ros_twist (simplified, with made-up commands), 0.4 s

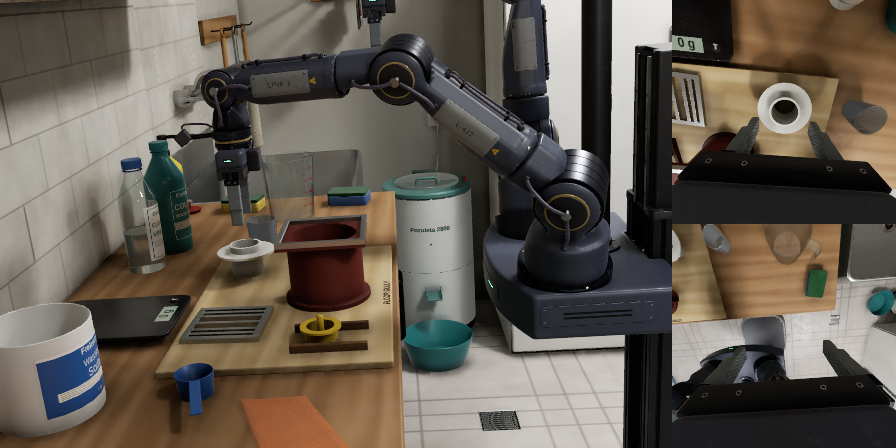R 366 -255 363, 0 0 -100, 0 -100 0, 110. L 623 110 127, 0 0 -100, 0 -100 0, 70. Base. Camera 339 1461 491, 8 -96 -28, -99 -6 -8

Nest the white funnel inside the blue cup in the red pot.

right_twist: {linear: {x: -0.001, y: 0.001, z: 0.000}, angular: {x: 0.00, y: 0.00, z: 0.00}}
right_gripper: {position: 0.110}
left_twist: {linear: {x: 0.002, y: -0.005, z: -0.046}, angular: {x: 0.00, y: 0.00, z: 0.00}}
left_gripper: {position: 0.070}
cmd_vel: {linear: {x: 0.000, y: 0.000}, angular: {z: 0.000}}
